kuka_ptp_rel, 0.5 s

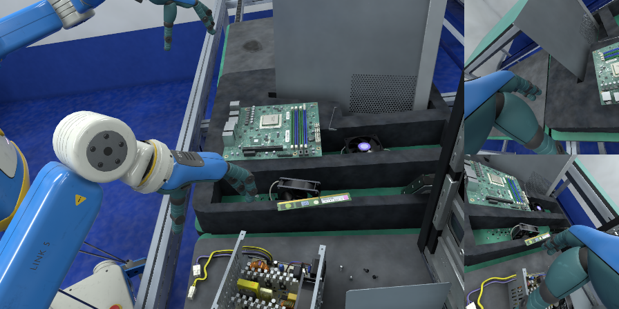R joints -9 72 33 125 73 -85 22, 437 -428 168, 0 0 -100, 100 0 0, 96, tips 15 -12 123, 21 106 124, 4 106 125. L joints 82 39 -49 97 57 -98 65, 611 27 243, 0 0 -100, -100 0 0, 96, tips 15 12 123, 21 -106 124, 4 -106 125. Torso joints 513. Base. Camera 359 -801 584, 25 72 -65, 87 -46 -17

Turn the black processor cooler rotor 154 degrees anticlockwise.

R: PTP_REL {A1 -0.19, A2 -0.06, A3 0.50, A4 0.56, A5 0.05, A6 -0.30, A7 0.29}
L: PTP_REL {A1 -0.15, A2 0.47, A3 0.28, A4 0.63, A5 0.15, A6 -0.14, A7 0.09}
SET_base({forward 61.0, left 21.8, turn_left 3.78})
